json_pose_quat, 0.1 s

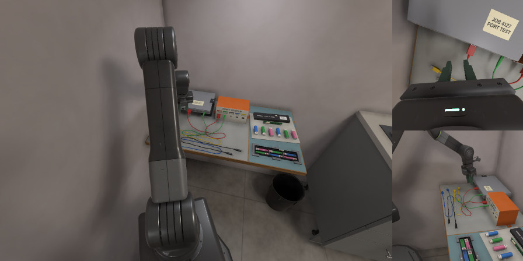R 684 -151 893, 21 -2 -98, -8 -100 0, 29. Camera -90 -22 1516, 67 -18 -72, -26 -97 0
{"arm": {"position": [0.684, -0.151, 0.893], "rotation": [0.004, 0.994, -0.038, 0.105], "gripper": 0.029}}

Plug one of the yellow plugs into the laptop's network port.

{"arm": {"position": [0.675, -0.126, 0.895], "rotation": [-0.012, 0.988, 0.114, 0.104]}}
